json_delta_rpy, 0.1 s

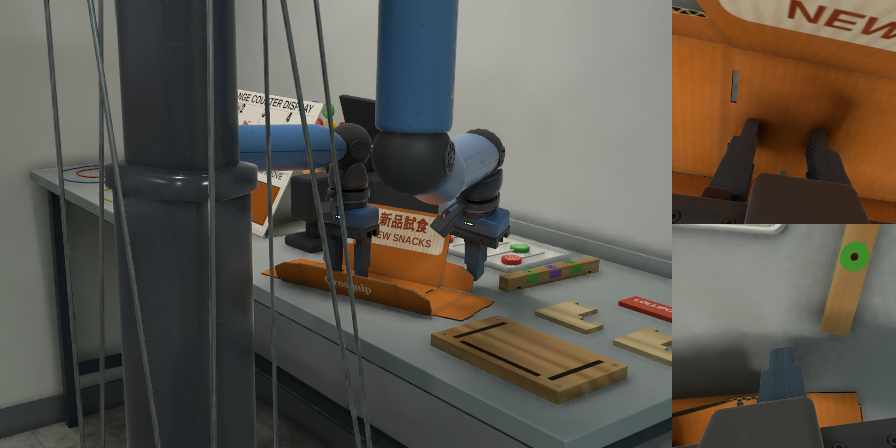R 430 -153 34, 31 11 -94, -7 -99 -14, 0. L 345 44 15, 0 0 -100, -8 -100 0, 43. Base. Camera -890 -682 468, 83 50 -25, 52 -85 0

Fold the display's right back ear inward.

{"right": {"position": {"x": -15.3, "y": 6.1, "z": -0.8}, "rotation": {"roll": 0.8, "pitch": 0.1, "yaw": -0.3}}, "left": {"grip": 0.47}}
